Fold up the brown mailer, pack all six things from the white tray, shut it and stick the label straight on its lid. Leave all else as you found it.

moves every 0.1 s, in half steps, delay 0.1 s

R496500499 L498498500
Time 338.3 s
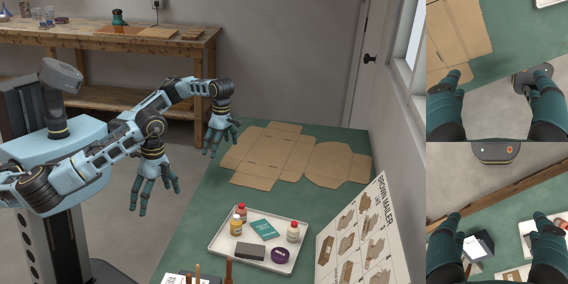C528 R460669485500600500562500579112t519434631i519566631m481566631r481434631e395648462 L505683585500600500438500421112t519566631i519434631m481434631r481566631e459650641

R498496500 L498494500
R498484500e501486502 L498484500e500484498
R498468500e501468502 L496468501e500470500
R496450501e501452502 L496450501e500452500
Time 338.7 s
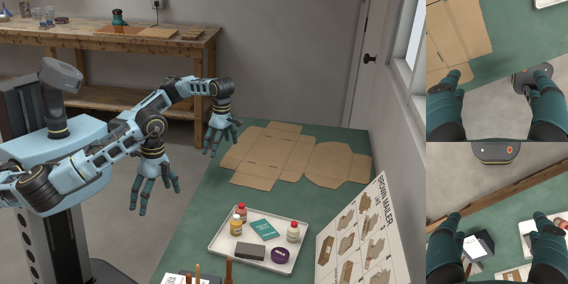C528 R460667485500600500562500579112t519434631i519566631m481566631r481434631e395646462 L505681584500600500438500421112t519566631i519434631m481434631r481566631e459648641

R496436501e501442504 L496434501e499438498
R496432501e503438505 L496432499e499434496
R496432499e503438505 L498432500e501434496
R498436500e501438504 L498434500e500436498
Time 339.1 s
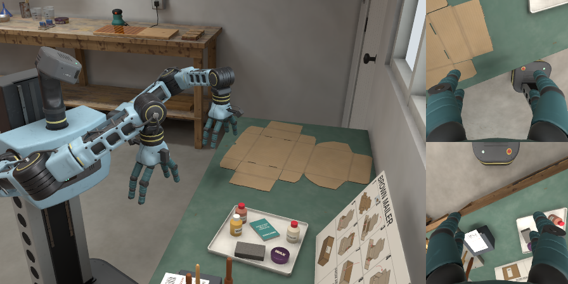C528 R460657485500600500562500579112t519434631i519566631m481566631r481434631e395636463 L505671585500600500438500421112t519566631i519434631m481434631r481566631e458639641

R498438500e501440502 L498438500e500438498
R498440500e501440502 L496440499e500440500
R496440499e502442500 L496442499e500440500
R496440499e500440500 L496438499e500440500
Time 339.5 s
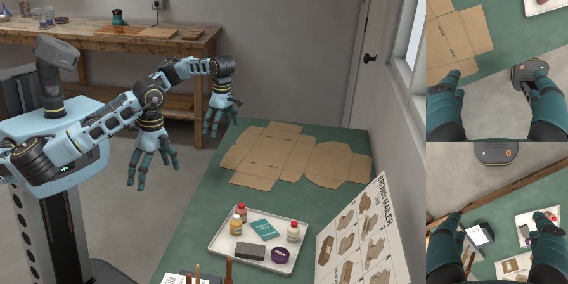C528 R460648485500600500562500579112t519434631i519566631m481566631r481434631e395627463 L505661585500600500438500421112t519566631i519434631m481434631r481566631e458629641

R496440499e500442500 L496438499e500440500
R496448499e500444498 L496446501e502446500
R496460499e501456496 L498460501e501458502
hold
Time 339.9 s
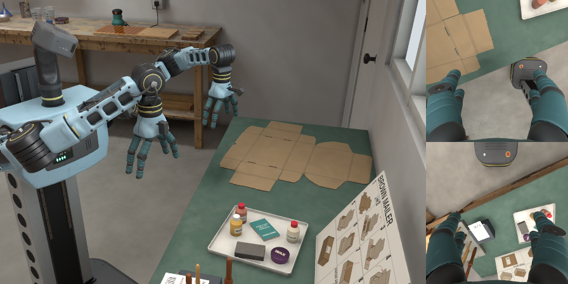C528 R460639485500600500562500579112t519434631i519566631m481566631r481434631e395618462 L505653585500600500438500421112t519566631i519434631m481434631r481566631e459620641

hold
hold
hold
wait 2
B500504502
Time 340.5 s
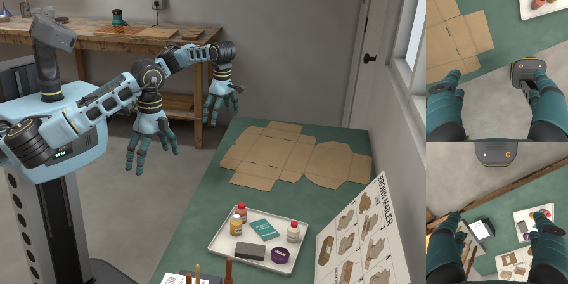C528 R460638485500600500562500579112t519434631i519566631m481566631r481434631e395616462 L505651585500600500438500421112t519566631i519434631m481434631r481566631e459619641

L496498499 B499511505
B498518508
B497524511
B496531514
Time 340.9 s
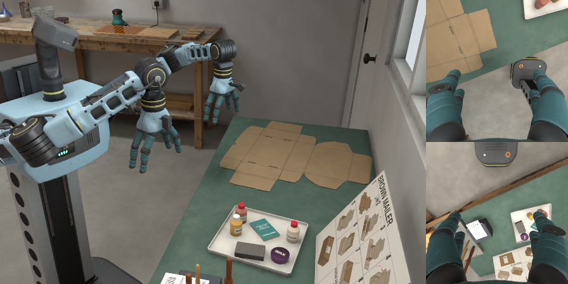C528 R464638490500600500560500580112t519434631i519566631m481566631r481434631e400616468 L507651591500600500440500420112t519566631i519434631m481434631r481566631e460619649

B495537516
B495542518
B494547521
B494552523
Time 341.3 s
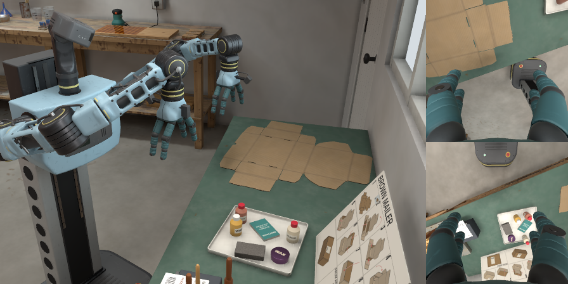C528 R475638510500600500556500583112t519434631i519566631m481566631r481434631e414616486 L514651612500600500444500417112t519566631i519434631m481434631r481566631e464619669

B493556525
B492559527
B492562528
R496498501 B492564528
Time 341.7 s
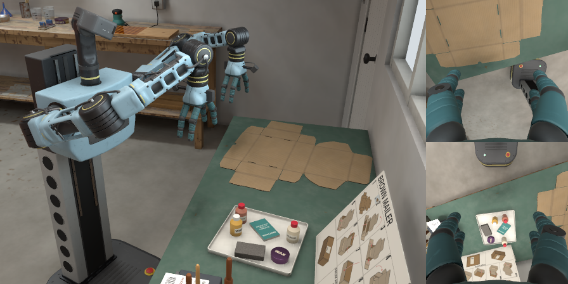C528 R491638540500600500550500587112t519434631i519566631m481566631r481434631e432616511 L522651645500600500450500413112t519566631i519434631m481434631r481566631e468619698

B492565529
B491565529
B491565529
B492564528
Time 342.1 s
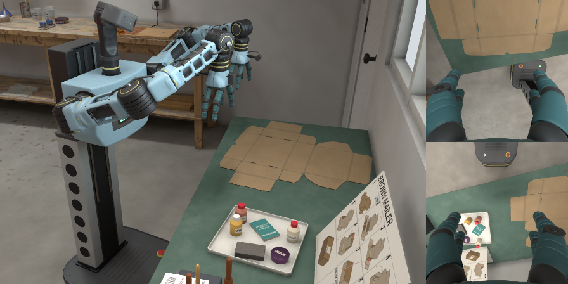C528 R506638575500600500542500591112t519434631i519566631m481566631r481434631e449616542 L527652682500600500458500409112t519566631i519434631m481434631r481566631e469619731

B492562528
B492560527
B493557526
B493553524
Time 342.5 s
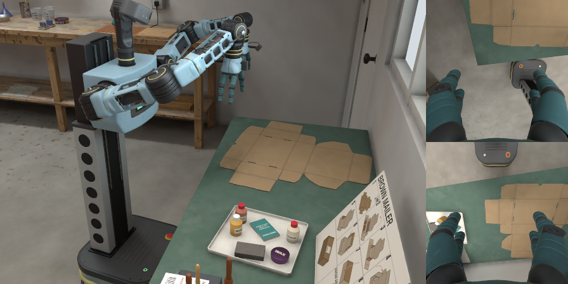C528 R517638609500600500535500594112t519434631i519566631m481566631r481434631e463616571 L530652718500600500465500406112t519566631i519434631m481434631r481566631e468619761

B494549522
B495544519
B495539517
B496533515
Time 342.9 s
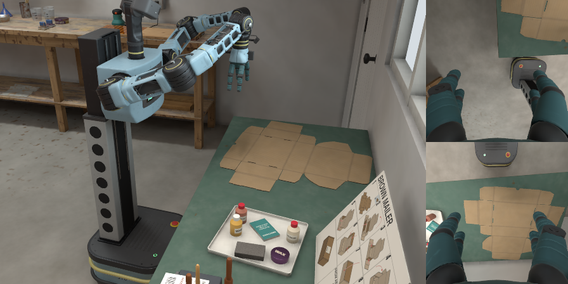C528 R524638636500600500529500596112t519434631i519566631m481566631r481434631e472616593 L530652746500600500471500404112t519566631i519434631m481434631r481566631e465619783

B497526512
B498520509
B498513506
B499507503
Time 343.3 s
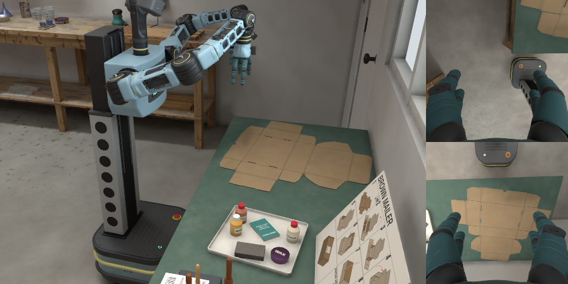C528 R527638651500600500526500597112t519434631i519566631m481566631r481434631e476616604 L529651760500600500474500403112t519566631i519434631m481434631r481566631e463619794

hold
hold
hold
hold
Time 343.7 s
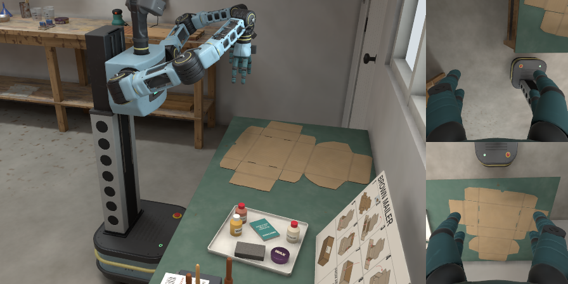C528 R527638652500600500525500597112t519434631i519566631m481566631r481434631e476616605 L528651761500600500475500403112t519566631i519434631m481434631r481566631e463619795

hold
hold
hold
hold
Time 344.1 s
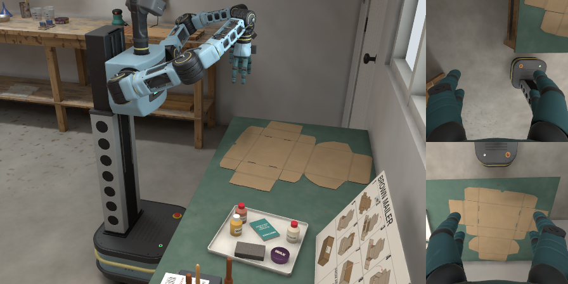C528 R527638652500600500525500597112t519434631i519566631m481566631r481434631e476616605 L528651762500600500475500403112t519566631i519434631m481434631r481566631e463619795

L496500499500502500500
L498502501499508498500
L499508504497516495500e495510505
L499514504496530493500e492518508
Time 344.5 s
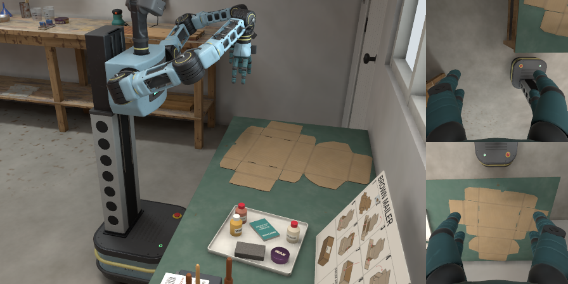C528 R527638652500600500525500597112t519434631i519566631m481566631r481434631e476616605 L528652762500600499473500404112t519566631i519434631m481434631r481566631e463620795

L501522502494544490500e491530512
L503528497493560486500e492542515
L509534488494576482500e497550514
L515538473495592478500e506560512
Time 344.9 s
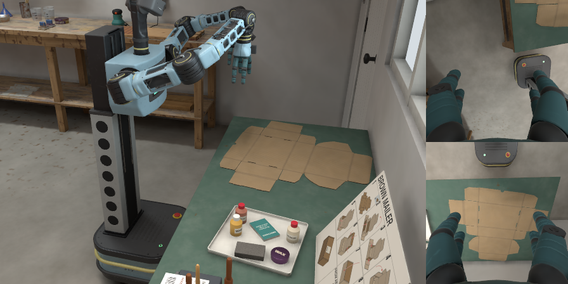C528 R527638652500600500525500597112t519434631i519566631m481566631r481434631e476616605 L529655762505600495450499413112t519566631i519434631m481434631r481566631e461626797

L521540454498606473500e515564508
L525536430501620467500e526566504
L530528408505632462500e540564495
Re501500504 L530516388512642456500e553558486
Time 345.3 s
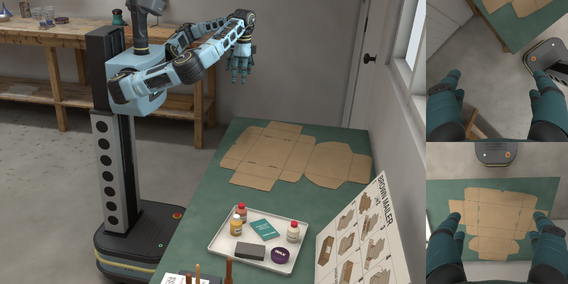C528 R527638652500600500525500597112t519434631i519566631m481566631r481434631e476616605 L533662755515598488411508455112t519566631i519434631m481434631r481566631e464636798

Re501502502 L530504371520648451500e563544478
L526490360527652445500e570528471
Re501500502 L517476356536650441500e572508465
Re500500502 L508468358543646440500e568492463
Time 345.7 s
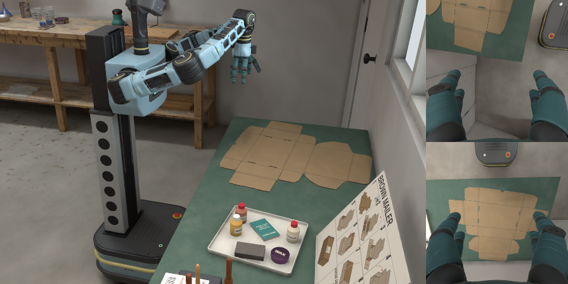C528 R527638652500600500525500597112t519434631i519566631m481566631r481434631e476616605 L539663735528594481412533534112t519566631i519434631m481434631r481566631e475642794

Re499498504 L500464367547638439500e562478461
L493462379549626442500e554468461
L490464395550610446500e545460465
L486468412546594451500e536460467
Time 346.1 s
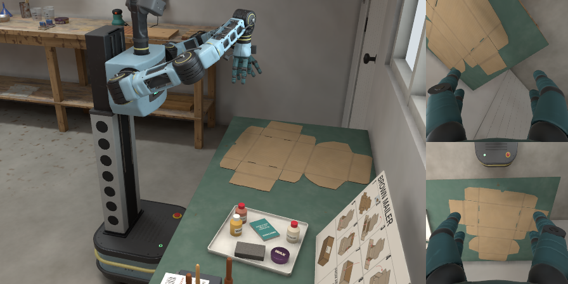C528 R527638652500600500525500597112t519434631i519566631m481566631r481434631e476616605 L540657714542588478472536589112t519566631i519434631m481434631r481566631e484638788

L485472431542576461500e526462477
L487478450534558469500e519468480
L489484467523540479500e511476486
L494492482513522487500
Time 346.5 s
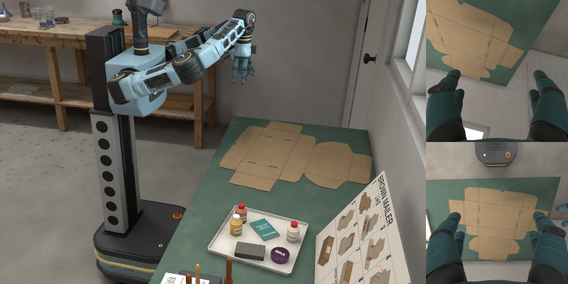C528 R527638652500600500525500597112t519434631i519566631m481566631r481434631e476616605 L538653704552583478517515597112t519566631i519434631m481434631r481566631e488632784

L496496491
hold
L497498497
hold
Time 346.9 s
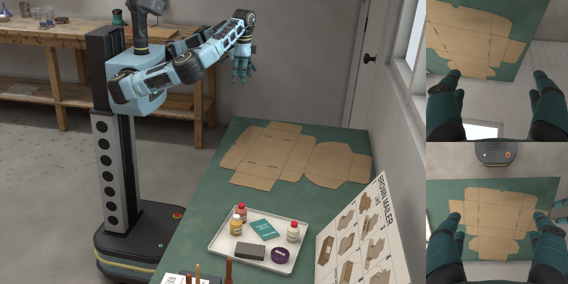C528 R527638652500600500525500597112t519434631i519566631m481566631r481434631e476616605 L538653702554581477524511596112t519566631i519434631m481434631r481566631e488632784

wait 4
L496498499
hold
hold
L497498497
L497498497
hold
hold
R515528471500502492500e495504470 L527522490500502500500
R532558444497504485500e483504441 L556546480500504500500
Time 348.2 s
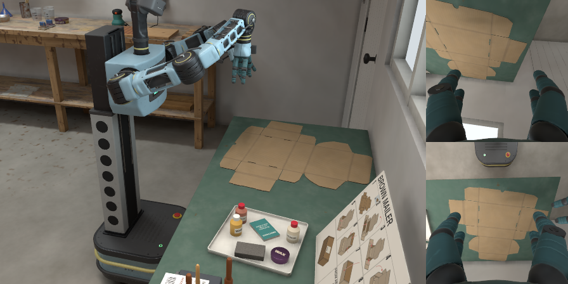C528 R527638652500600500525500597112t519434631i519566631m481566631r481434631e476616604 L538652702553581477524511596112t519566631i519434631m481434631r481566631e489632784

R546584418497506479500e481516422 L581566472500506500500
R552594409497506477500e482528420 L590574466500506498500
R552596408498506475500 L594576467500506498500
R552596409496506474500 L594578468500506498500
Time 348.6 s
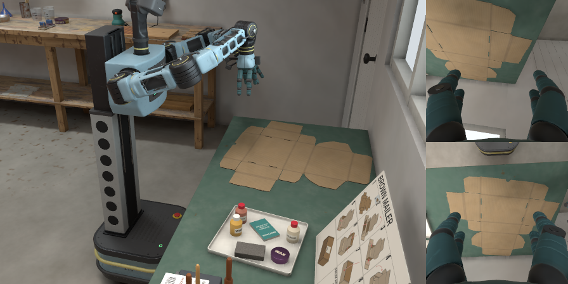C528 R535651640511599498528499596112t519434631i519566631m481566631r481434631e473620592 L550662698552582476527511596112t519566631i519434631m481434631r481566631e494635779

R552596409496506474500 L594576468500506498500
R552596408496506474500 L594578468500506498500
R554596408496508474500 L594578468500506498500
R554596408496508474500 L594578468500506498500e538526443
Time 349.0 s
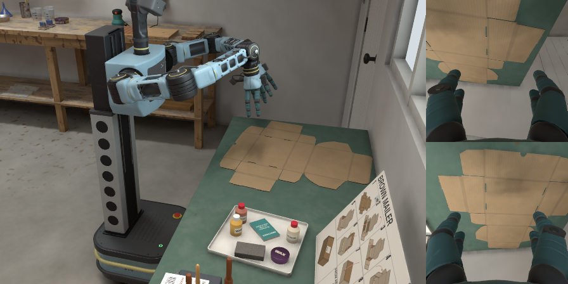C528 R544666626524597495531497595112t519434631i519566631m481566631r481434631e470628582 L565674693551582475530511595112t519566631i519434631m481434631r481566631e500639772

R554596410496508474500 L596578469499506498500e539522437
R552596409496506474500 L596576469499506496500e535528430
R552598409496506474500 L596576469e537534422
R554598408496506474500 L594576468501506496500e534534416
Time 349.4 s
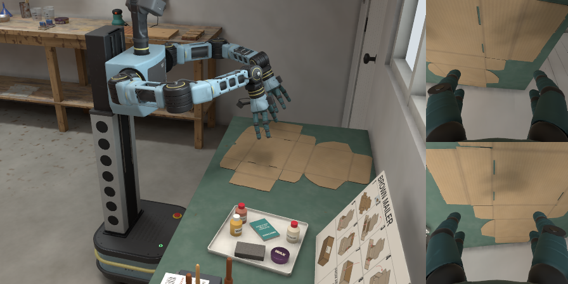C528 R553682612536593492534494594112t519434631i519566631m481566631r481434631e467636576 L581687688550582473533511594112t519566631i519434631m481434631r481566631e506643761

R554596408496506472500 L594576468
R554596408496506472500 L594576468499506498500
R554596408496508472500 L596576469499506498500
R551592413496508474500 L589572470
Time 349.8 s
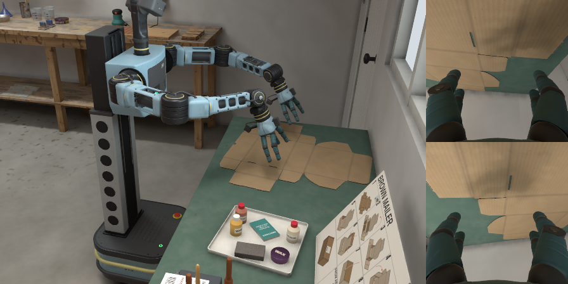C528 R562697597548587489536491593112t519434631i519566631m481566631r481434631e465644573 L596699682549582471536511593112t519566631i519434631m481434631r481566631e511649745

R535568436496506481500 L562554480
L533530489
L511512498501500496500
R500500498
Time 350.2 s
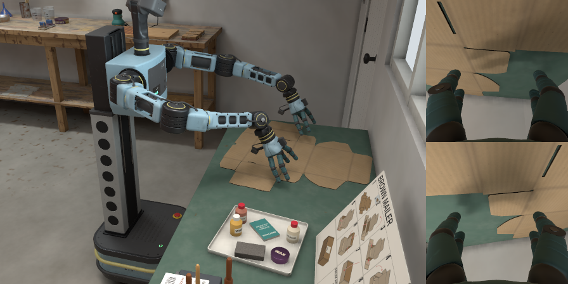C528 R568708587556582487538489592112t519434631i519566631m481566631r481434631e465649573 L606707679549582470538511592112t519566631i519434631m481434631r481566631e511653731

R500498500 L498500501
hold
hold
hold
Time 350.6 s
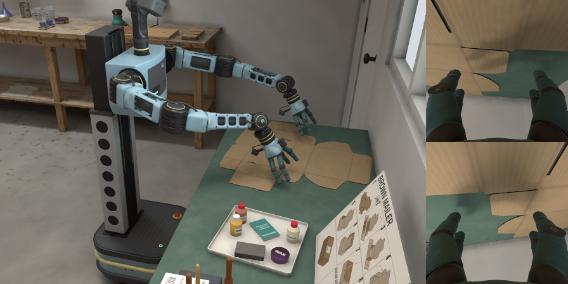C528 R569708587556582486538489592112t519434631i519566631m481566631r481434631e465649573 L607708679550582470538510592112t519566631i519434631m481434631r481566631e511653731

hold
R497496503 L495496503
R497496503 L495496505
hold
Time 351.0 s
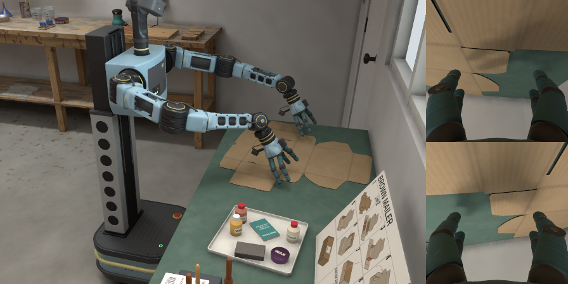C528 R569708587556582486538489592112t519434631i519566631m481566631r481434631e465649573 L606708679550582470538510592112t519566631i519434631m481434631r481566631e511653731

R496496501
hold
hold
hold
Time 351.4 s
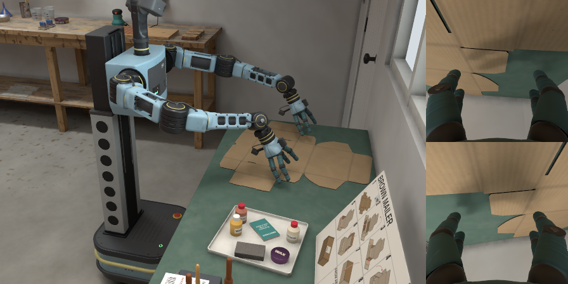C528 R568707587556582486538489592112t519434631i519566631m481566631r481434631e465649573 L606707679550582470538510592112t519566631i519434631m481434631r481566631e511653732

hold
R498504501 L496502501
R498508501 L496508501
R498512501 L496512499
R498514501 L496514499
R498514501 L496514501
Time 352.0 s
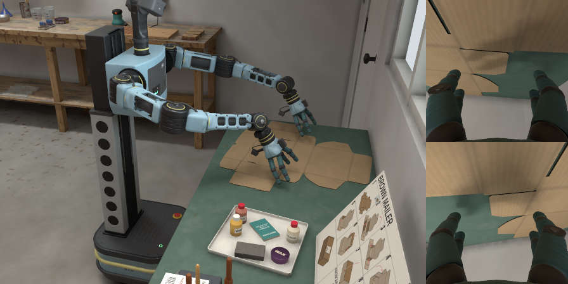C528 R568709587556582486538489592112t519434631i519566631m481566631r481434631e465650573 L606709679550581470538510592112t519566631i519434631m481434631r481566631e511654731

R498514501 L496514501
R498514501 L496512501
R498514501 L496512501
R498514501 L496512501
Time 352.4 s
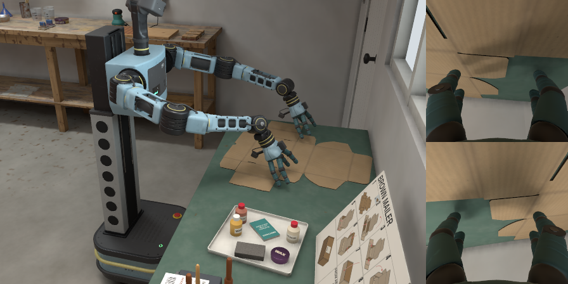C528 R568711588556582486538489592112t519434631i519566631m481566631r481434631e465651574 L606711679550582470538510592112t519566631i519434631m481434631r481566631e511655730

R498514501 L496514501499500498500
R496514501 L496514501
R496514499 L496514501499500496500
R498498500 L498498501500500500500
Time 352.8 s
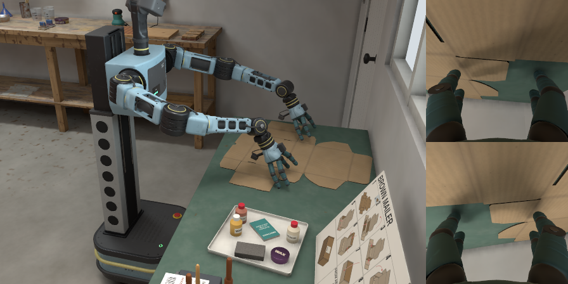C528 R568713588556581486538489592112t518434631i519566631m481566631r481434631e465652574 L606713679551581470538510592112t518567631i519434631m481434631r481566631e511656730

hold
Rt502500500
Lt501499500
hold
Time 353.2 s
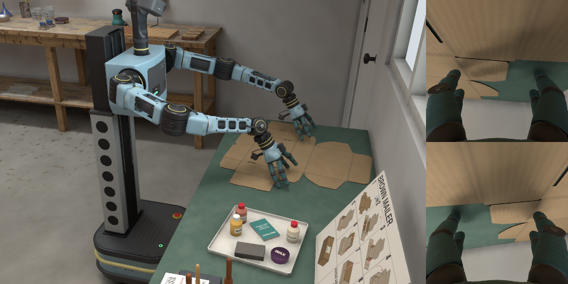C528 R568713588556582486538490592112t518434631i519566631m481566631r481434631e465652574 L607713679550581470538510592112t518566631i519434631m481434631r481566631e511656729

Rt501500500
R491498502 L491496504
R480498506500502500500 L482496506
R469496511500500500500 L468496513500500502500t501500501
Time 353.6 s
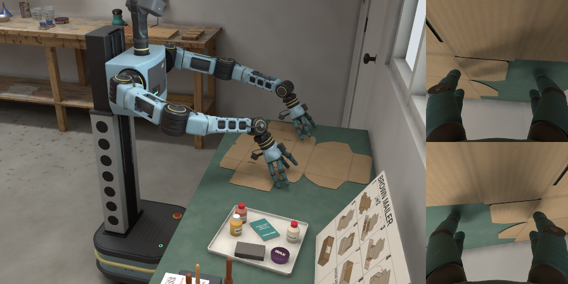C528 R568713588556582486538490592112t519434631i519566631m481566631r481434631e465652573 L606713679550581470538510592112t519566631i519434631m481434631r481566631e511656731

R459496515 L453496518500498502500t500500501
R453498516500496500500 L440498521
R451498517t499500500 L433498523500496502500t499500500
R449500517500494500500 L429500524500496502500
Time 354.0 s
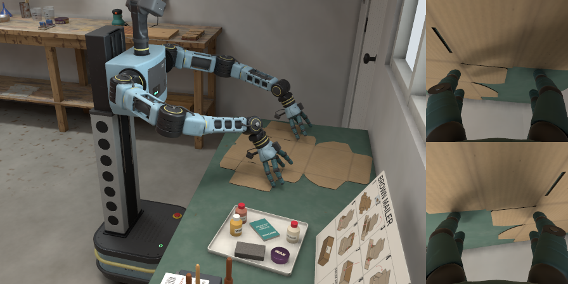C528 R562712590556581486538490592112t519434631i519566631m481566631r481434631e460651569 L600712682550581471537510592112t519566632i519434631m481434631r481566631e510655744

R451500517 L429500524500494502500t500500499
R451500517502494500500 L429500522
R451500517502494500500 L431500523500496502500e482488559
R449500517 L431500523500496500500
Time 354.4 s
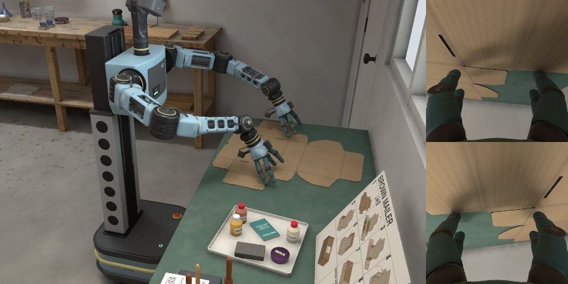C528 R555712592557581488535490593112t518434631i519566631m481566631r481434631e455651565 L589712686551581472535510593112t518566631i519434631m481434631r481566631e507654756

R449500517500494500500t501500500 L431500523500494500500t501500500
R449500517e475492482 L431500523500494502500
R451500517500494500500 L433500523500494502500
R451500517 L433500521
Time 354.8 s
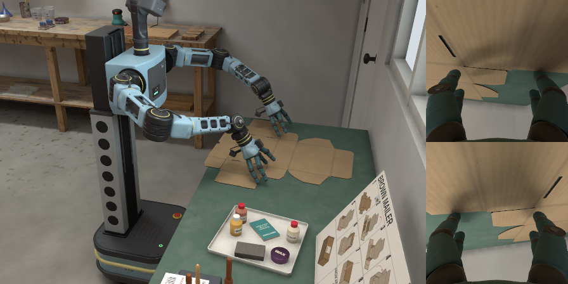C528 R547712595557581489532490594112t518434631i519566631m481566631r481434631e451650561 L578712689552581474532510594112t518566631i519434631m481434631r481566631e504652764

R451500515501494502500 L433500521500496502500
R451500517 L433500521500494502500
R451500515502494500500 L433500523t501500501
R451500517500494500500 L433500523500494500500
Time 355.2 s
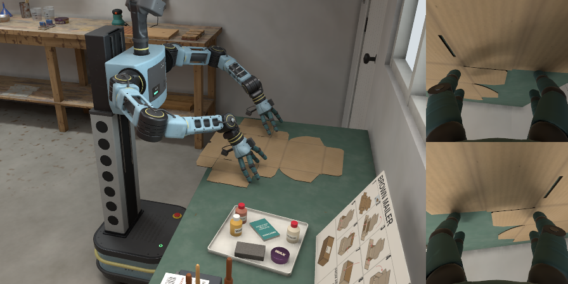C528 R539712598557581491529490595112t518434631i519566631m481566631r481434631e446650559 L568712693553581475529510595112t518566631i519434631m481434631r481566631e499652771

R451500517 L433500523500494500500
R451500517500496500500 L433500521500494500500
R451500517502496500500 L433500521498494501500
R458500513502496500500 L444500518
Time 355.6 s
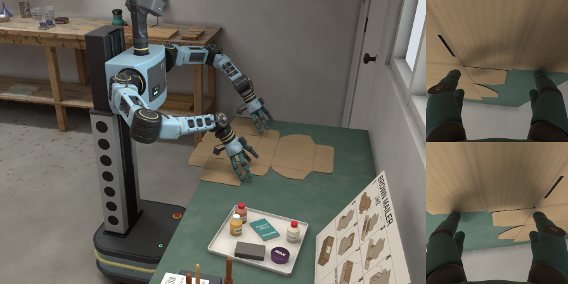C528 R532712600558581492527490596112t518434631i519566631m481566631r481434631e442650557 L558712696554581477526510596112t519566632i519434631m481434631r481566631e495652777

L462500512
R486500505
Rt501501501 Lt501500499
hold
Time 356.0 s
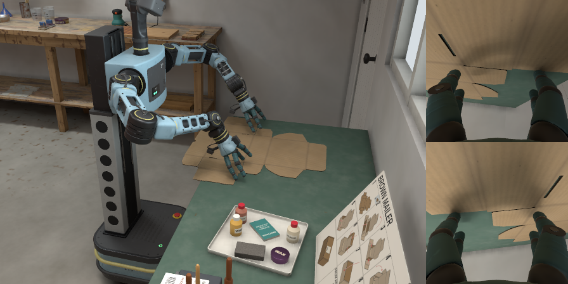C528 R527712602558581494525490596112t518434631i519566631m481566631r481434631e440650556 L552712698554581477525511596112t519566632i519434631m481434631r481566631e493652780

R498500500500500500500
Rt501501500
R498496500 L498496500t500499500
R500486500e502484500 L498486500e503484497
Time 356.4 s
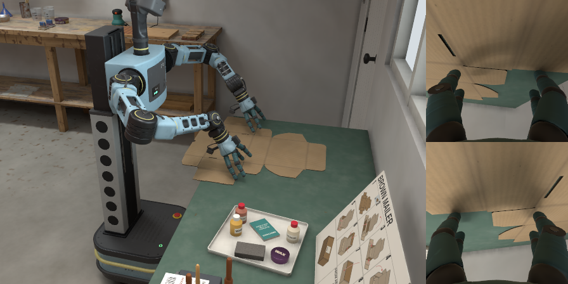C528 R527712602557582494525490596112t519434631i519566631m481566631r481434631e440650556 L552712698553581477525511596112t519566631i519434631m481434631r481566631e493652780

R500470502e502468500 L498472500e503468497
R500452502e502450500 L500452500e503450497
R498438501e502440500 L498438501t500501500e502440499
R498428500t499499500e500438500 L498428501e502438500
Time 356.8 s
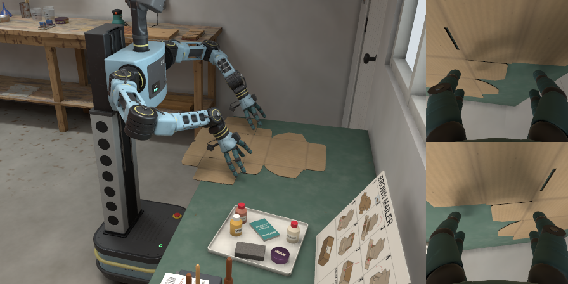C528 R527706602558582494525490596112t519435631i519566631m481566631r481434631e440644556 L552706698553581477525511596112t519566631i519434631m481434631r481566631e493645780

R498434500e500444500 L498434501e502444500
R498446500e500452500 L500444500e502452499
R498452500e500454500 L500452500e503456497
R498456500e502454500 L500454500e500456498
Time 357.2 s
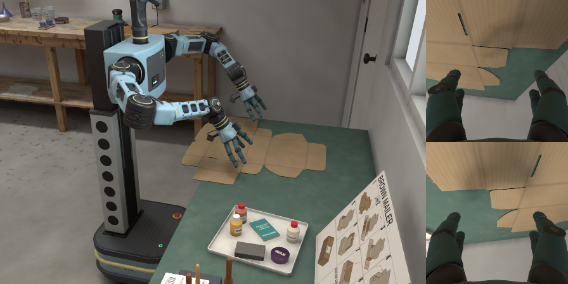C528 R527697602558582494525490596112t518434631i519566631m481566631r481434631e440635555 L552697698553581477525511596112t519566631i519434631m481434631r481566631e493637780

R498452500e502452500 L498452500e501452496
R498446500e502446500 L498444501e501448496
R498442501e502444500 L498442500e502444499
R498448501e502450500 L498450501e503450497
